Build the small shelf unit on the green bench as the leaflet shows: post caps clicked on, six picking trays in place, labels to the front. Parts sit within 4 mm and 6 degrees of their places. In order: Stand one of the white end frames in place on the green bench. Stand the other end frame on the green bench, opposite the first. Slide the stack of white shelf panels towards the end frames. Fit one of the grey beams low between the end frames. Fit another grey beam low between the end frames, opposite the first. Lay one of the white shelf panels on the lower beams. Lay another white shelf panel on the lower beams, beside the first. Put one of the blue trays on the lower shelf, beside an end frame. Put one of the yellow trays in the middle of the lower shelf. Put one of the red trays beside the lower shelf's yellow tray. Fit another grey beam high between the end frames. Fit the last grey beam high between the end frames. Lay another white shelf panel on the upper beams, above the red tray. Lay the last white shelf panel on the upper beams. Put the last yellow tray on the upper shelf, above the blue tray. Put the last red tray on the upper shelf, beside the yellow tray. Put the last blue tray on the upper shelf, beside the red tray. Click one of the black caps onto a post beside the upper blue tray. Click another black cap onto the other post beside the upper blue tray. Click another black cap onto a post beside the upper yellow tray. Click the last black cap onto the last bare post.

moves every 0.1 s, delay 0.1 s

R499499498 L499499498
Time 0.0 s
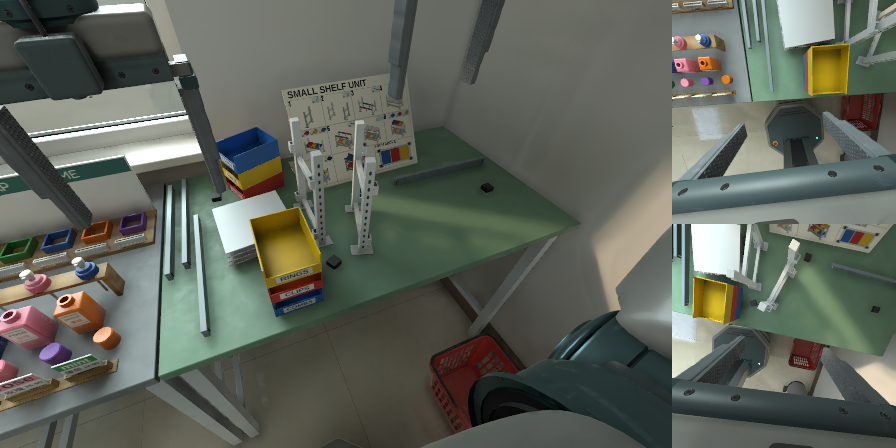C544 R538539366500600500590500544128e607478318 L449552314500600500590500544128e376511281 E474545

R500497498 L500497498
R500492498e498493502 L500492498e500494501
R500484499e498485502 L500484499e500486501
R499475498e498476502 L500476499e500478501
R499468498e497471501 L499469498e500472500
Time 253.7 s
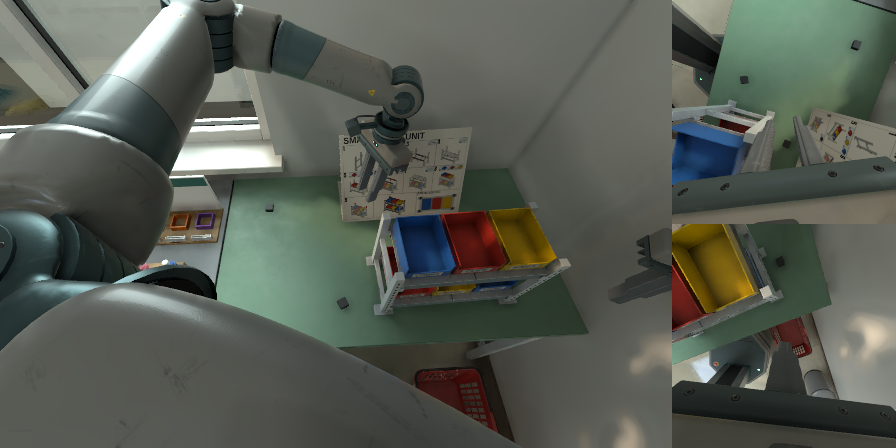C558 R631632294499600500590501456000e662554215 L514646366485598490446500584032e443553372 E527558

L445538525502479497504e447518493
L446540524503480498500
L447542524503480498500
L448543524503481498500
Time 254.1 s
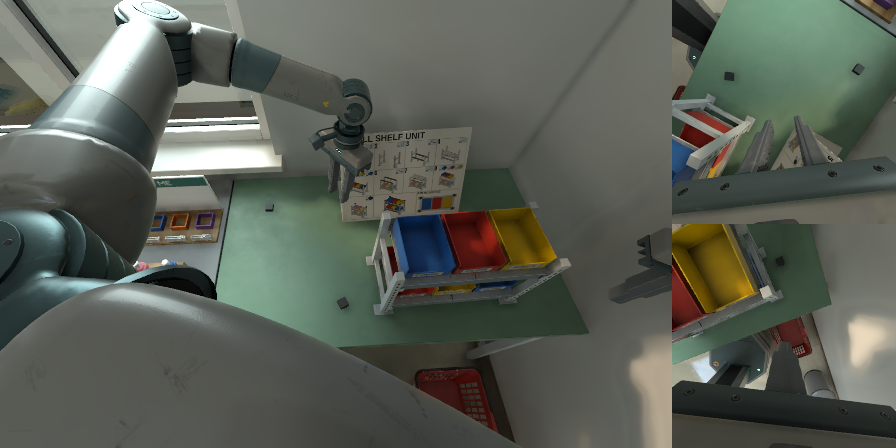C558 R632631294499600500590501456000e663553215 L497658374490599490428500570036e426558369 E527558

L448543523503481498504
L448543523503480498500
L448542524504480498500
L447541524504480498500
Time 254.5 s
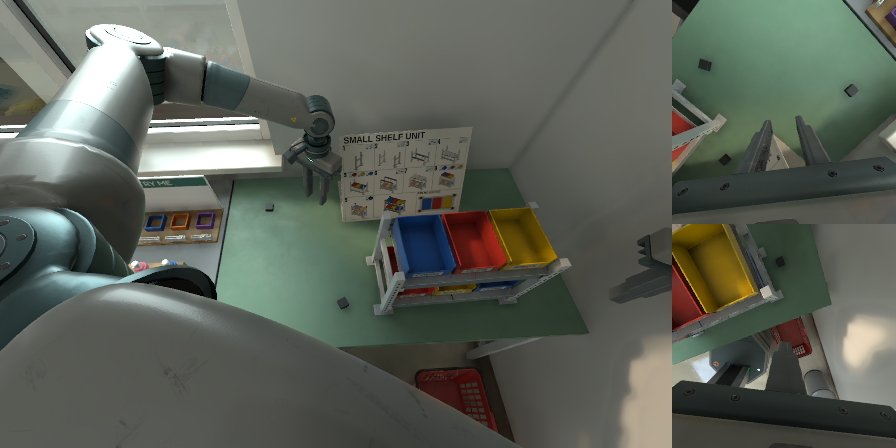C558 R632631294499600500590501456000e663553215 L481672382494599491415500552040e413565365 E527558

L447540525504480498503e472514486
L446540525504480498500
L446539525504480499500
L446539525504480499500
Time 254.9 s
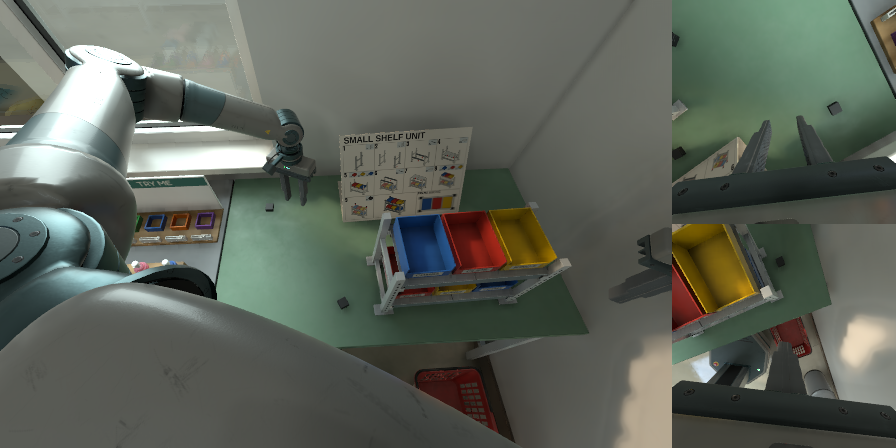C558 R632631295499600500590501456000e663554215 L464686390498600494405500532043e404570360 E527558

L447539525504480499500
L447539525504480499500
L449538523504481500500
L458531519504484500500
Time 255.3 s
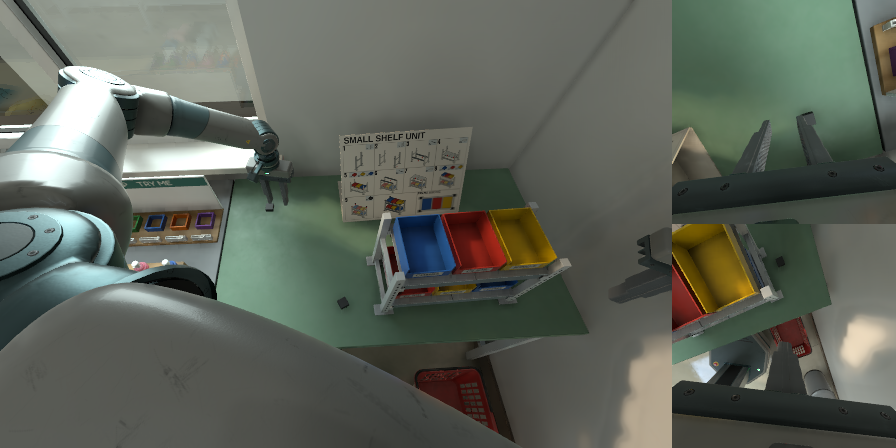C558 R632631295499600500590501456000e663554215 L447699398500600497401500510043e400576356 E527558

L468523514504488500500
L481513508
hold
hold
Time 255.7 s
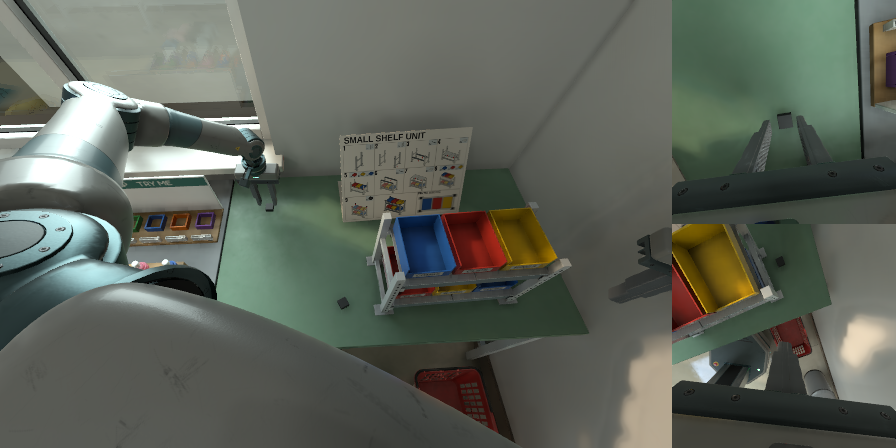C558 R632631295499600500590500456000e663554215 L439705402500600500400500500043e399579354 E527558

L499499500
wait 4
L502498499
hold
hold
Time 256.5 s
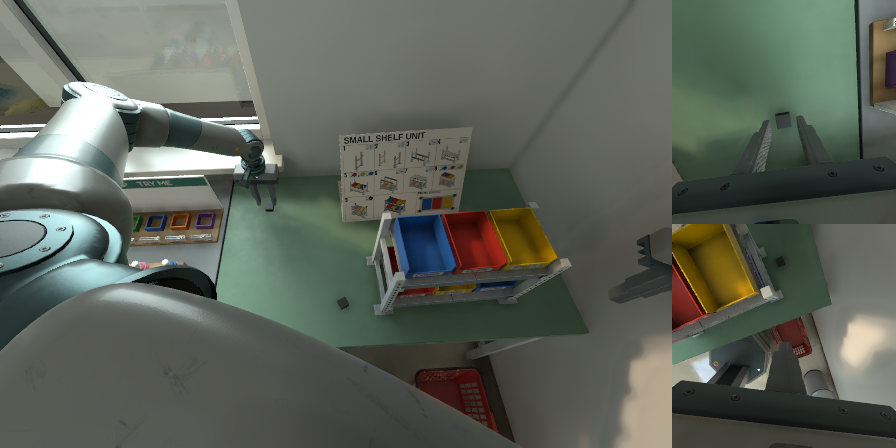C558 R632631295499600500590500456000e663554215 L439705402500600500400500500043e399579354 E527558

hold
hold
L500505498500499500500
L500511498e510507503
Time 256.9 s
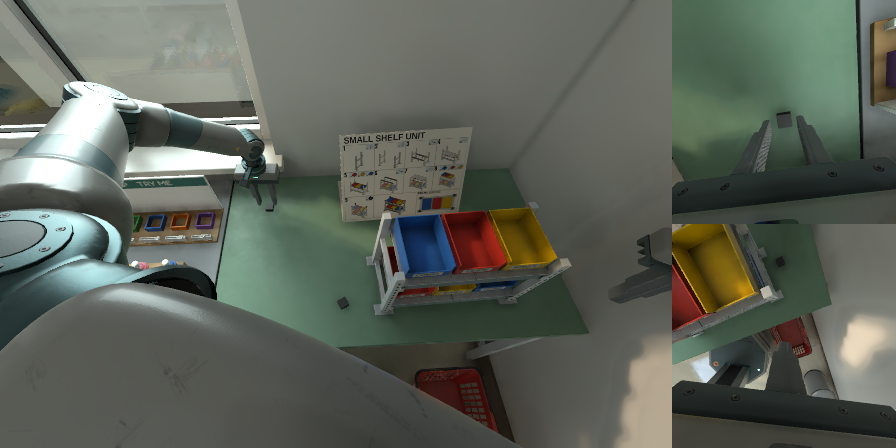C558 R632631295499600500590501456000e663554215 L439705402500600500400500499043e399579354 E527558

L500520498
L500524499
L500523499
L500518499
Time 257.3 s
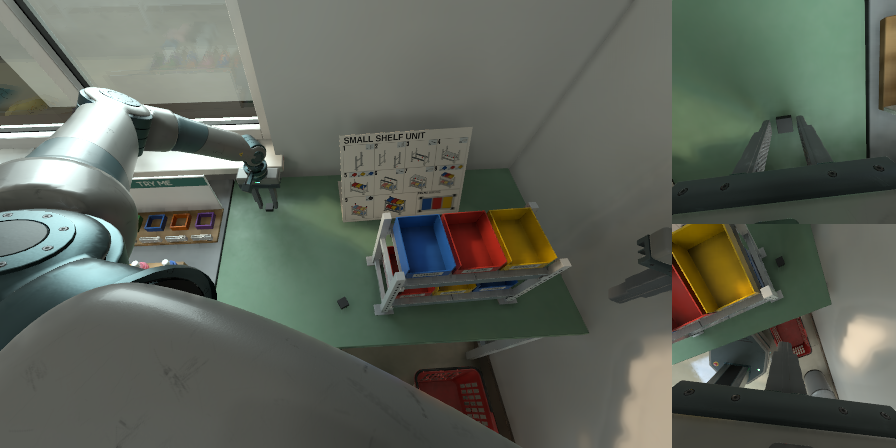C558 R632631295499600500590501456000e663554215 L439712402500600500400500499043e403584355 E527558

L500510499
hold
hold
L500499499500500500460
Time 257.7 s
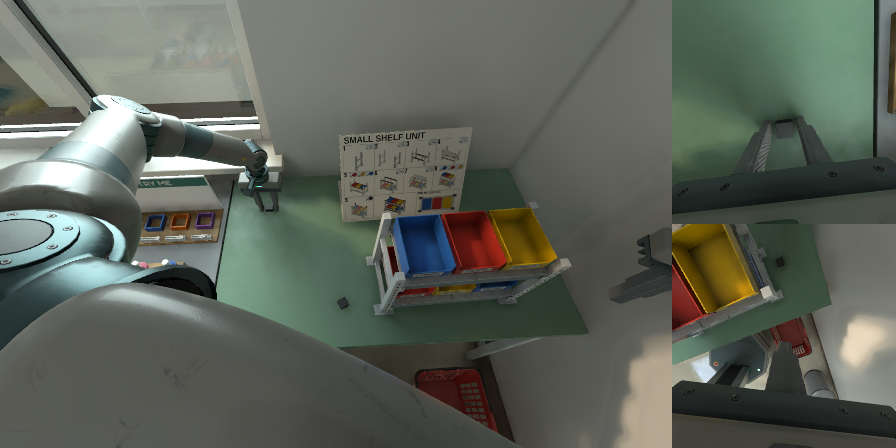C558 R632631295499600500590501456000e663554215 L439715402500600500400500499043e404586355 E527558

L500499499500500500460
L500499499500500500460
L500499499500500500490
L500498499500500500490
L499494499500500500490
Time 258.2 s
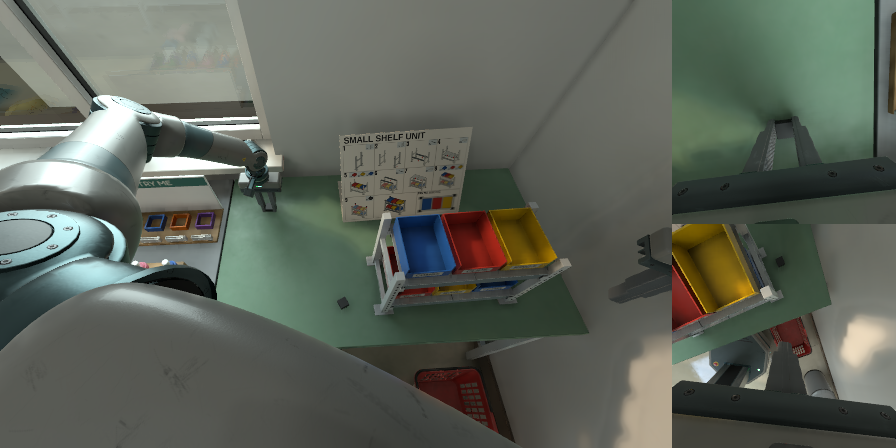C558 R632631295499600500590501456000e663553215 L439715402500600500400500499027e404586355 E527558

L499489499
L499481499
L500475499
L500474500
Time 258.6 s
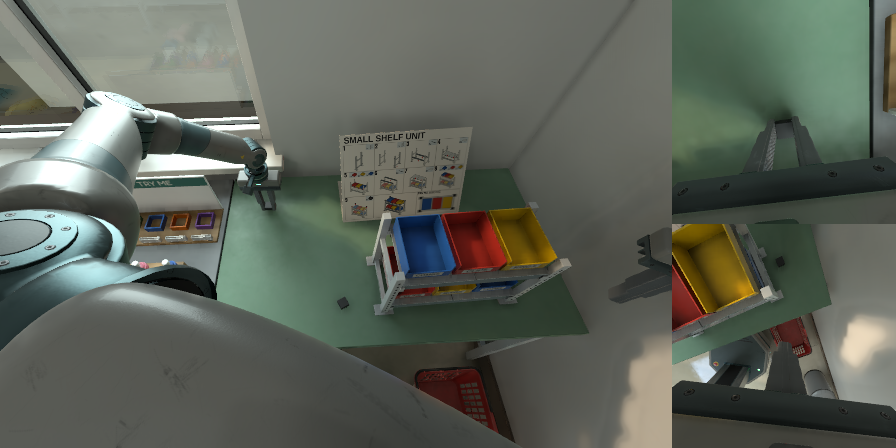C558 R632631295499600500590501456000e663554215 L439711402500600500400500499027e402582355 E527558

L500478499
hold
L500493499
L500497499
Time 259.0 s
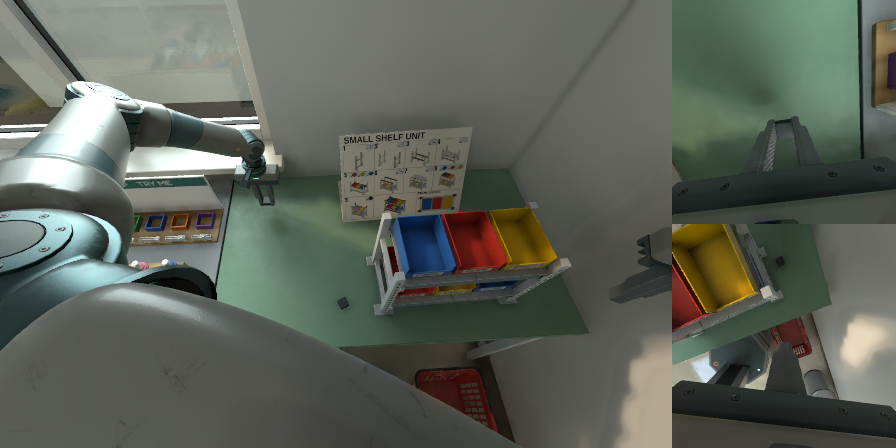C558 R632631295499600500590501456000e663554216 L439705402500600500400500499027e399579355 E527558

hold
hold
L506493495500503500500
L515487491500507500500
L528476483500513500500
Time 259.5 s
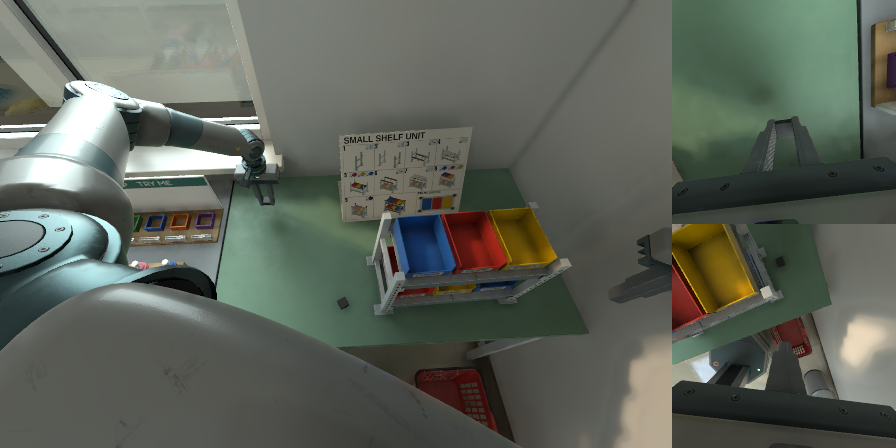C558 R632631295499600500590500456000e663554215 L440704402500600500400500500027e399578355 E527558

L539468477500519500500e504481508
L547461472500522500500e505479509
L551458470500524500500
L553457469500525500500
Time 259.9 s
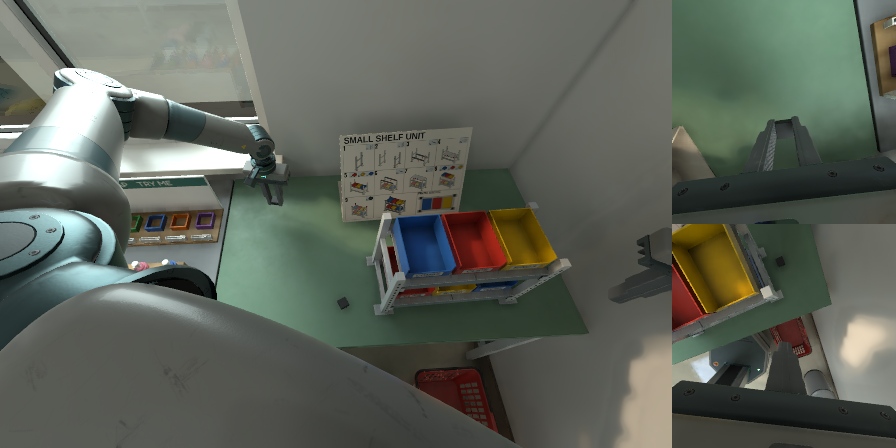C558 R632632295500600500590500456000e663554215 L453695395500600501402500520027e399572357 E527558

L553456469500525500500
L553456469499525500500
L552456469499525500500e522483514
L553457469499525500500e526483515
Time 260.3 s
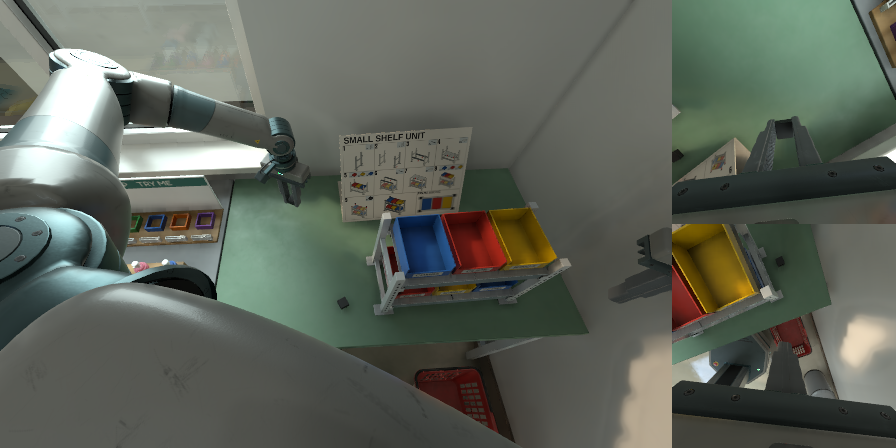C558 R632632295499600500590500456000e663554216 L470681385500600501411499547027e403567360 E527558

L552457469500525500500e530482516
L552457469500525500500
L552456469500525500500
L552455469499525500500
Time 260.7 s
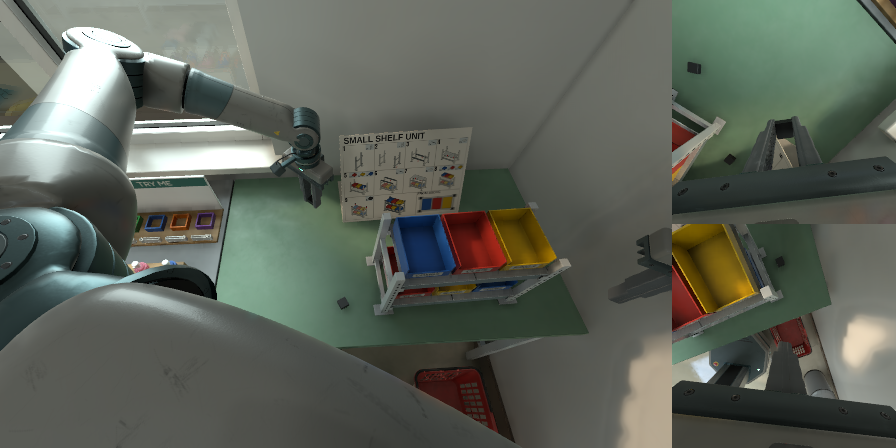C558 R632632295499600500590500456000e663554216 L485669377500600501426499567027e410562364 E527558

L551454469499524500500
L551454469499524500500e544478514
L551456469500524500500e547476513
L551459470500524500500
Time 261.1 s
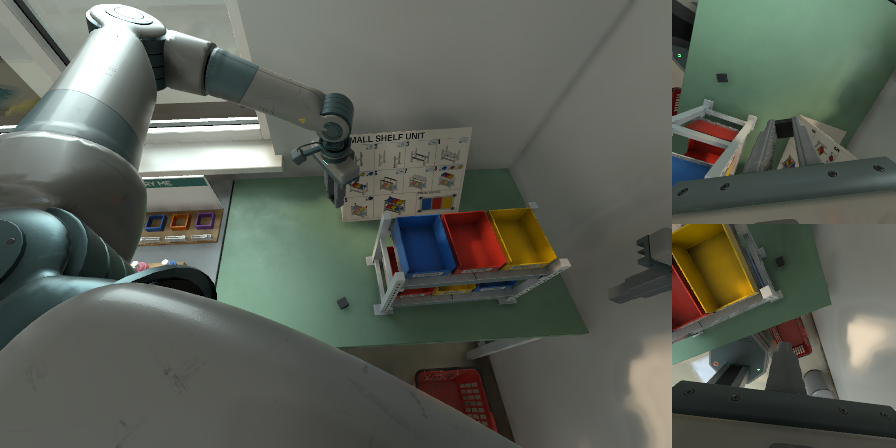C558 R632632295499600500590500456000e663554215 L504653366500600501449499586027e426554370 E527558

L551464469500524499500
L552468470500525499500
L550475470500524499500
L541489475500520500500
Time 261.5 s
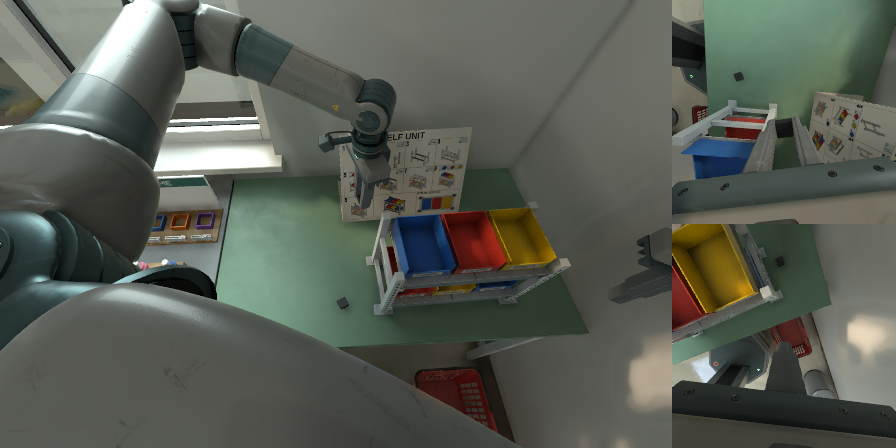C558 R631632295499600500590501456000e662554216 L521641357501600501475499597027e442549372 E527558

L529505482499514500500
L516518489499508500500
L506523495e513514499
L500517498
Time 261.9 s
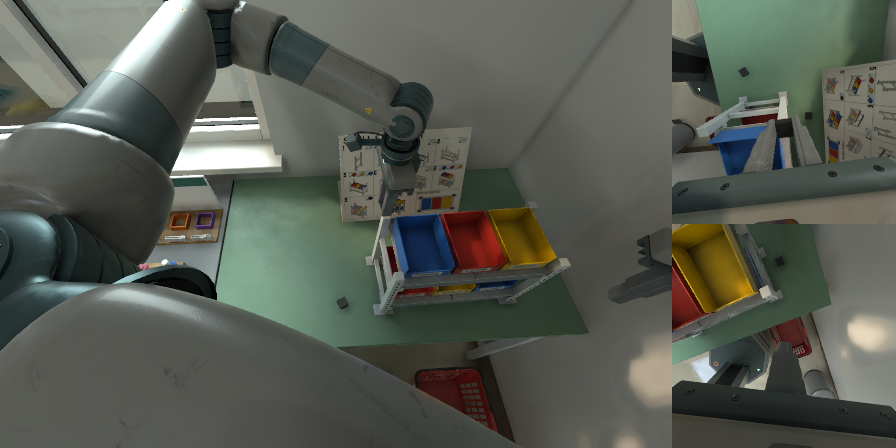C558 R631632295499600500590501456000e662553216 L530643351500600500490500600027e451551372 E527558

hold
L499503499
hold
hold
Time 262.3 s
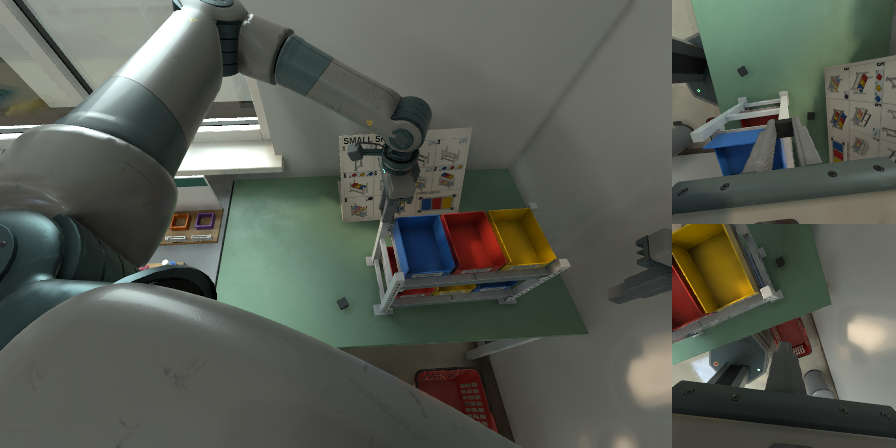C558 R631632294499600500590501456000e662554215 L531646351501600500491500600027e452553372 E527558

hold
hold
hold
L497499500
L496499500
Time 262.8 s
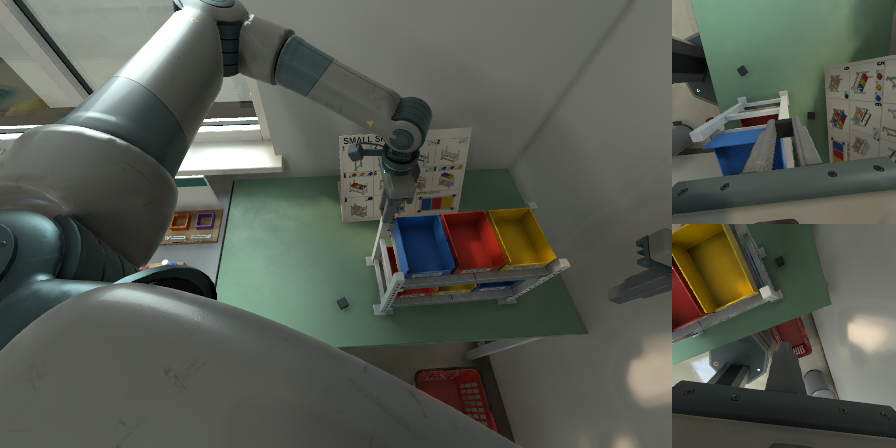C558 R631632294499600500590501456000e662554215 L531647351501600500491500600027e452553372 E527558

hold
hold
hold
hold
L500501499501500497500
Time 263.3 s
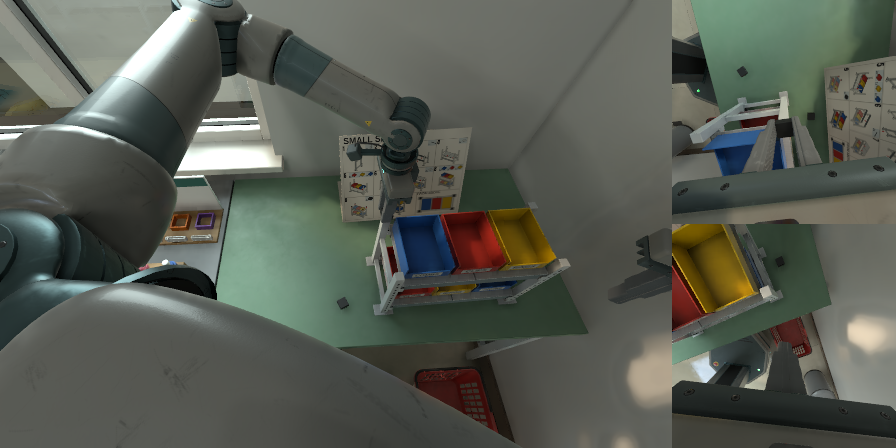C558 R631632294499600500590501456000e662554215 L530647351501600500491500600027e451553372 E527558

L500502498501500496500
L500505498501500496500
L499506499
L498508500
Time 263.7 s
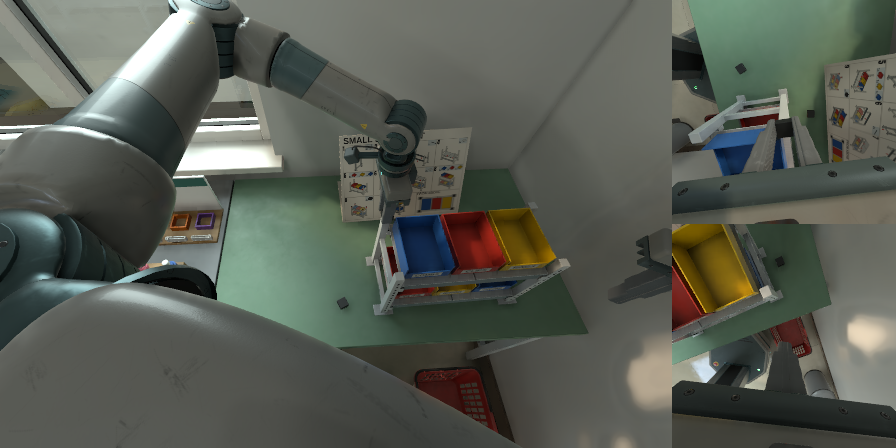C558 R631632294499600500590501456000e662554215 L531648351504600501491499600027e450554372 E527558

L498509500500500499500
L498509499
L499508499
L498507499
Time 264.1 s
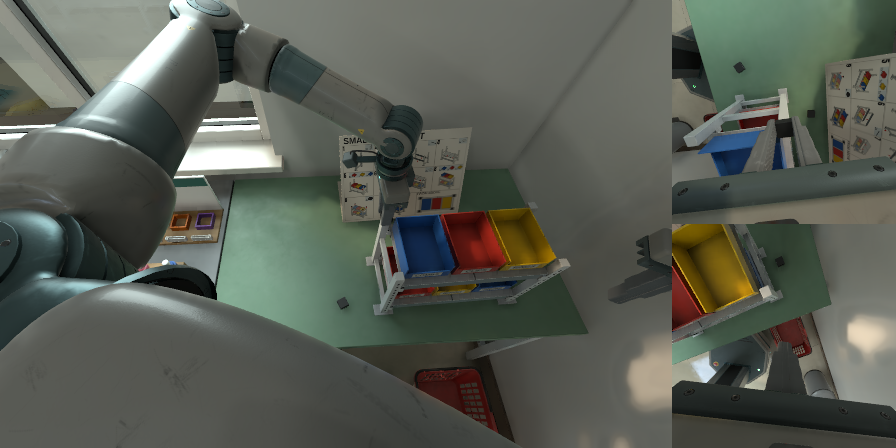C558 R631632295499600500590501456000e662554216 L531650351506600501491500600027e449556372 E527558

hold
L498505499
L498503499
L498502499
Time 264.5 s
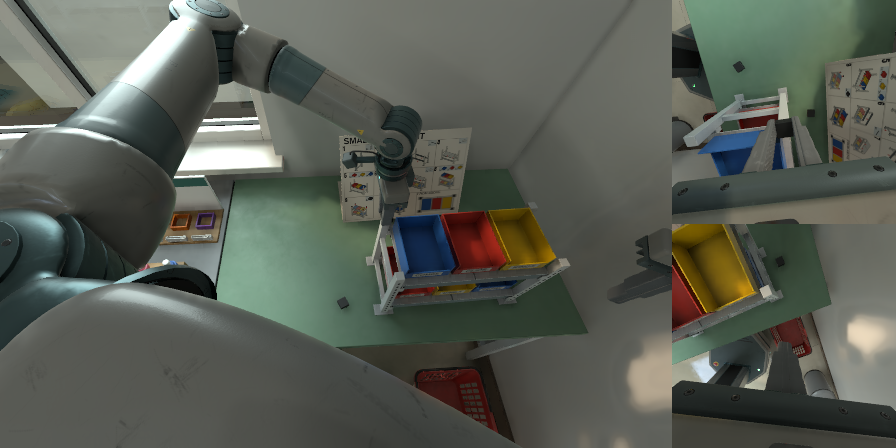C558 R632632295499600500590501456000e663554216 L531650351506600501491499600027e449556372 E527558

L498500499
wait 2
L498498499
L498497499
hold
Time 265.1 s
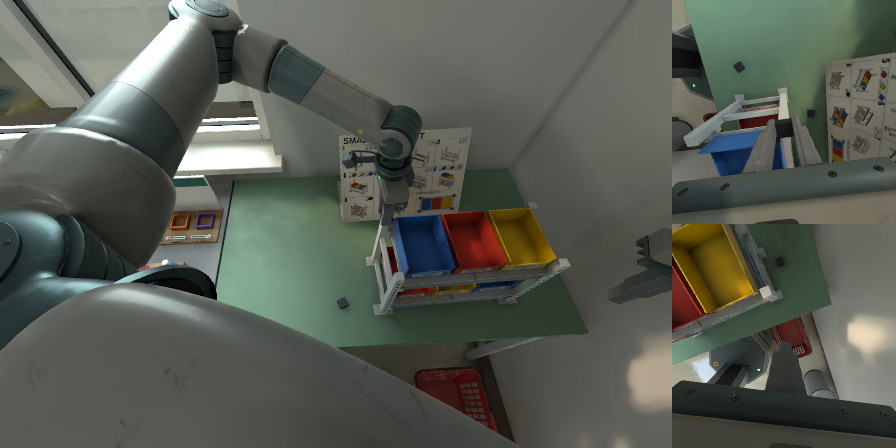C558 R631632295499600500590501456000e662554215 L530650351506600501491500600027e449556372 E527558

hold
hold
L498499499500500500500
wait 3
L498499499500500500516
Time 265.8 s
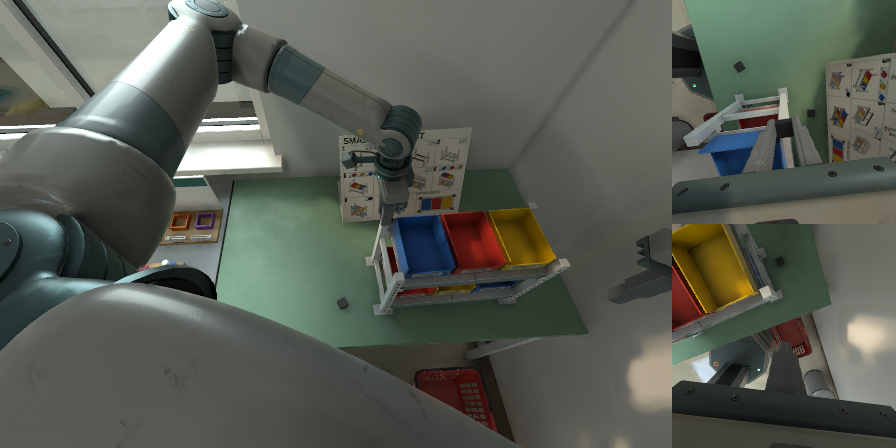C558 R631632294499600500590501456000e662554215 L530650351506600501491500600027e448556372 E527558

hold
hold
hold
hold
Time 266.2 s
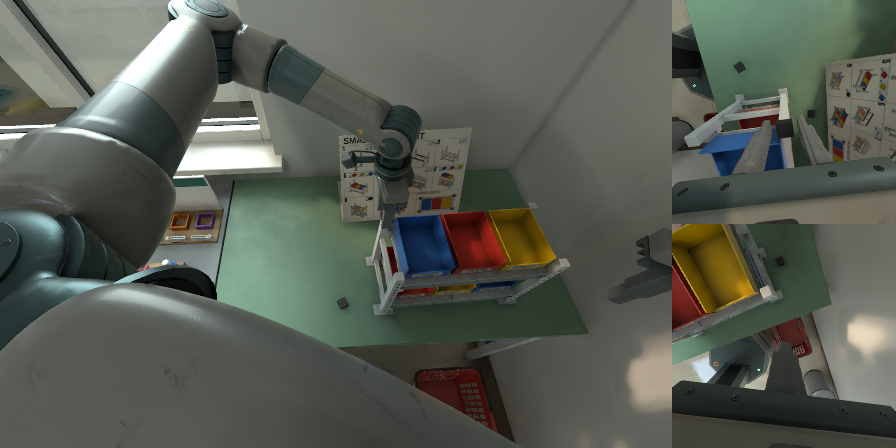C558 R631632294499600500590501456000e662554215 L530650351506600501491500600043e448556372 E527558

hold
L499490499
L498481498500500501500
L492472490500497501500
L485471480500494501500
L474482467500489502500
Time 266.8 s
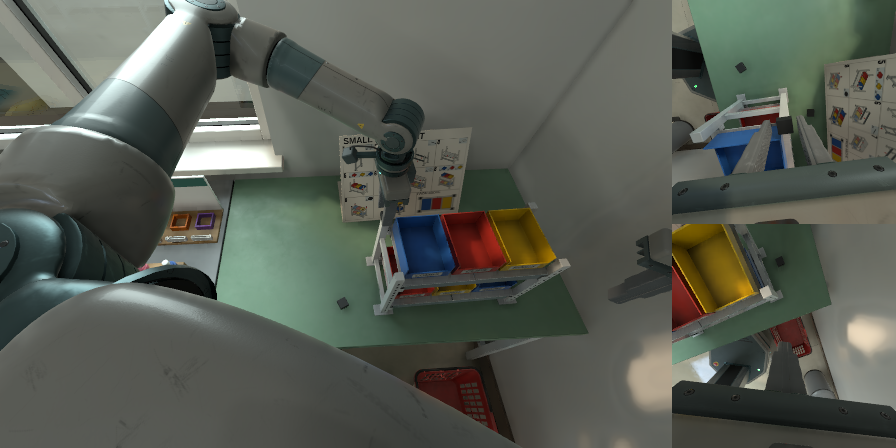C558 R631632294499600500590501456000e662554215 L529644349505600501489500599043e447552372 E527558

L467498457500486502500e490503500
L463518453499485502500e493518498
L465532454499485502500e495527498
L469543458499487502500
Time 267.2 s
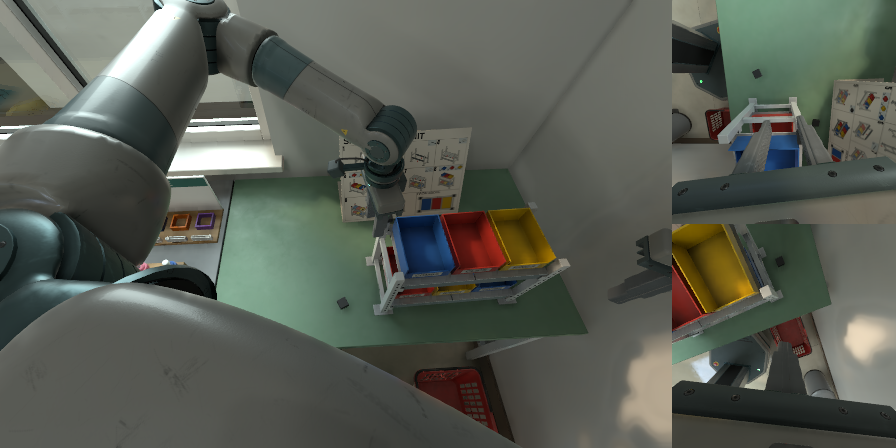C558 R631632295499600500590501456000e662554216 L520644337503600502475499597043e445556372 E527558

L473550463499489502500
L477556469499491501500
L480560474499492501500e497549490
L482563477499493501500e498549488
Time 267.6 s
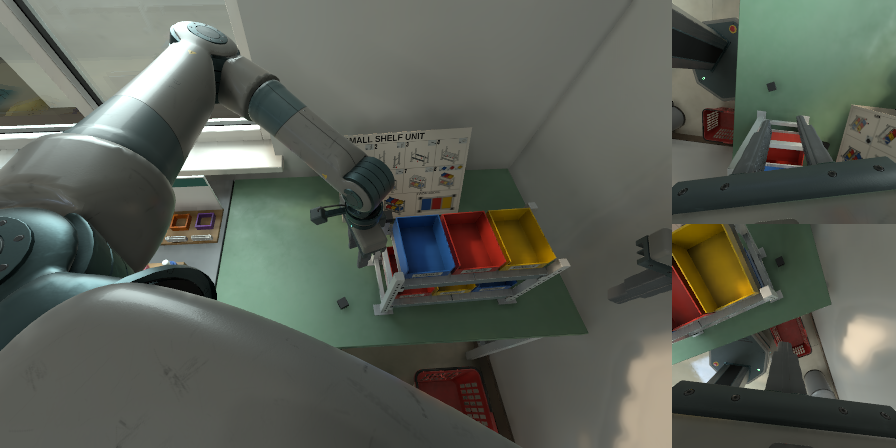C558 R631632295499600500590501456000e662554216 L512661325501600501463500593043e444571370 E527558

L484564479500493501500e497548487
L485564480500494500500e497548484
L486564481500494500500e496547482
L488564485500495500500e496544482
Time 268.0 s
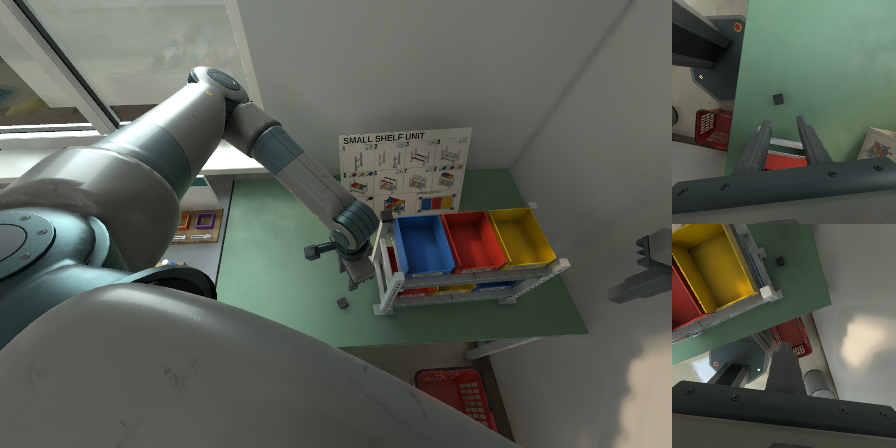C558 R632632295499600500590501456000e662554216 L507681319499600500456500590043e443586365 E527558

L491562488e498540482
L494551493e500531485
L497538496e501522489
L498522498
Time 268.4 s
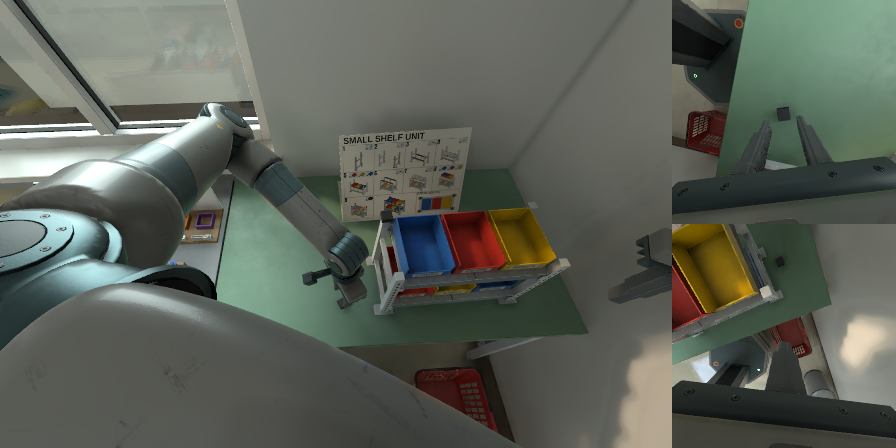C558 R632632295499600500590501456000e663554216 L505699315499600500453500588043e443596361 E527558

hold
hold
L498500500
hold
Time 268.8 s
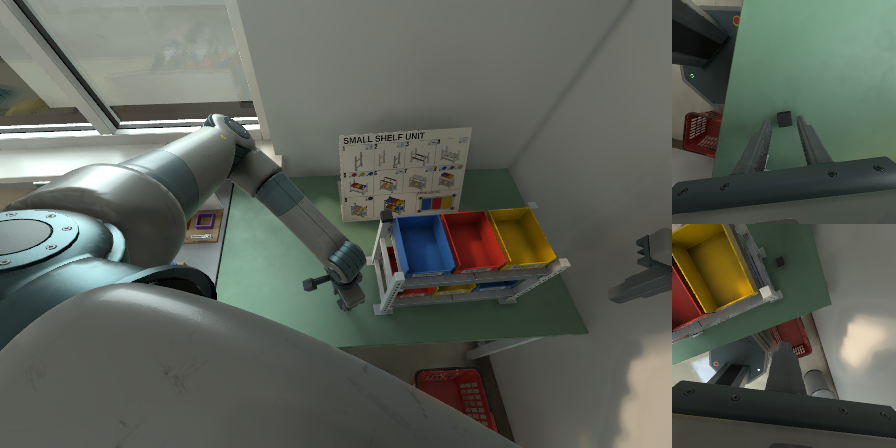C558 R632632295499600500590501456000e662554216 L504704315499600500453500588043e443599359 E527558

hold
L499506500
L499512500500499499500
L498521500
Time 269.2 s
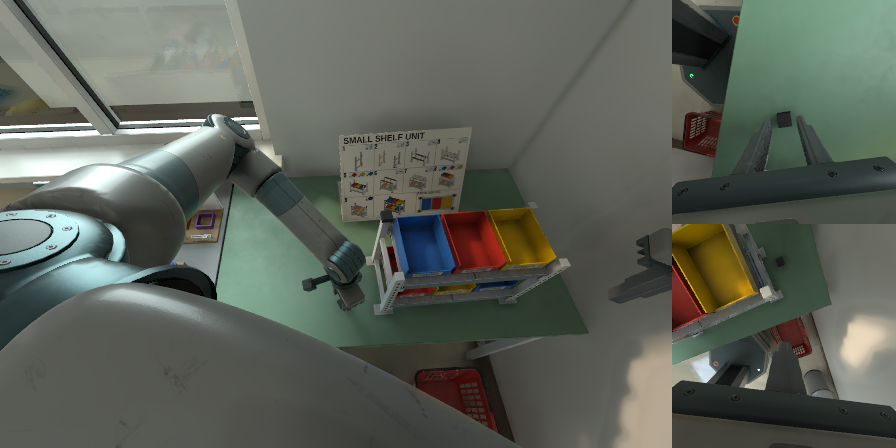C558 R632632295499600500590501456000e662554216 L504705315499600500453500588043e443600359 E527558

L498525500
L498524500500499500500
L499520499
L499512499e504505497
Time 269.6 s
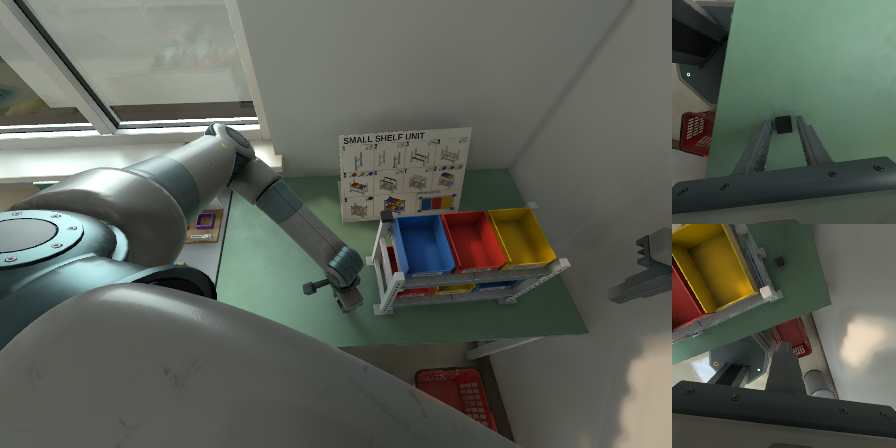C558 R632632295499600500590501456000e663554216 L504713315500600500452500588043e443604356 E527558

Le503501499
hold
L500500500500500499460
L499500500500500499460
